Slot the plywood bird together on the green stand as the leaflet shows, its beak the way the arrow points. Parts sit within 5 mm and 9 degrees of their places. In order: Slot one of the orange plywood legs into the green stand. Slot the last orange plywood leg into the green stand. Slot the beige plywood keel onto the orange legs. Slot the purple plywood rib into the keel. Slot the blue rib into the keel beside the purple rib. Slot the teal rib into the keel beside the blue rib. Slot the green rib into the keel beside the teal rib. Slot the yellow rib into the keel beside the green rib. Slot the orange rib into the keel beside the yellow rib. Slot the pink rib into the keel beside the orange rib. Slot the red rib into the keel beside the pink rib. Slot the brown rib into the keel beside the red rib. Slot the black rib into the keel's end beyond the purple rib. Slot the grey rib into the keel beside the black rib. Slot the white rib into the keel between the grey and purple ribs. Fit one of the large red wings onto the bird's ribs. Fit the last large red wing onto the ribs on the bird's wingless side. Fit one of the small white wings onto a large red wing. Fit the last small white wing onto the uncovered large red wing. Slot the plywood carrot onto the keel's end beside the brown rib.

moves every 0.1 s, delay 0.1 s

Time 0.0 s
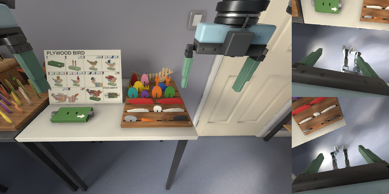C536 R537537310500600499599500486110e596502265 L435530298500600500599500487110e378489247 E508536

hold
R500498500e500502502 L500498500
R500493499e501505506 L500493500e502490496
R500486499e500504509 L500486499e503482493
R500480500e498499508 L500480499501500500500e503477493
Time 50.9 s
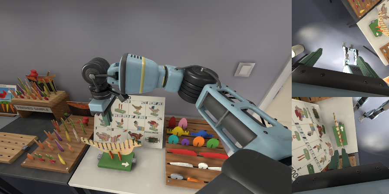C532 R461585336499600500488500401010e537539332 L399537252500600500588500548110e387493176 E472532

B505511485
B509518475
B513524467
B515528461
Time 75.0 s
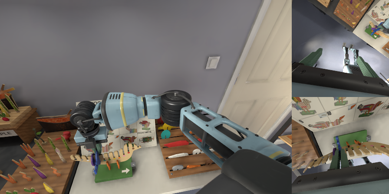C532 R446621326500600500599500515005e523558327 L399536252500600500588500548110e387493176 E472532

R500507499
R500503500
R500502500
hold
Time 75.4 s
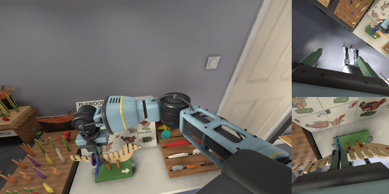C532 R446624326500600500599500516005e522560326 L399536252500600500588500548110e387493176 E472532

hold
hold
R500500500501500500510
R500500500501500500505
hold
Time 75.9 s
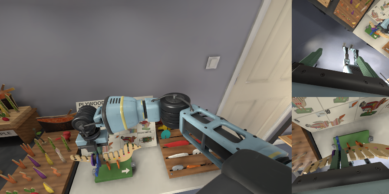C532 R446625326500600500599500516005e522560326 L399536252500600500588500548110e387493176 E472532

hold
R500494500
R500485500
R500477501
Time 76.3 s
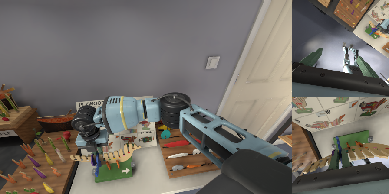C532 R446624326500600501599500516010e522560326 L399537252500600500588500548110e387493176 E472532

R501475501
R509478504499504500500
R521485510499511500500
R530493516500516500500
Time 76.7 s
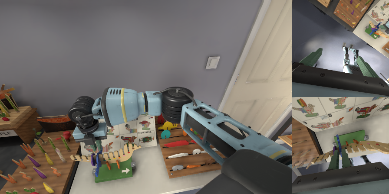C532 R447614327500600500599500513010e524555328 L399537252500600500588500548110e388493176 E472532

R535499518500518500500
R536502518500519500518
R536504518500519500500
R536505518500519500500e535499506
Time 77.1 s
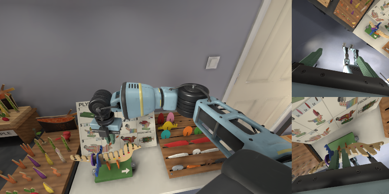C532 R462612334499600500599501487017e539554332 L399536252500600500588500548110e387493176 E472532

R537505518500519500500e535498504
R537505518500519500500
R537506518500519500500
R536506518499519499500
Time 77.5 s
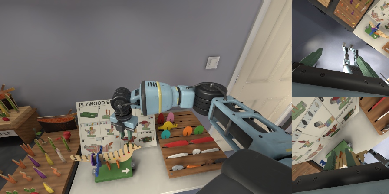C532 R478615342499600501591501459028e554554335 L399537252500600500588500548110e387493176 E472532

R536505518499519499500
R536505518500519500500
R537506518500519500500
R537505519500519500500
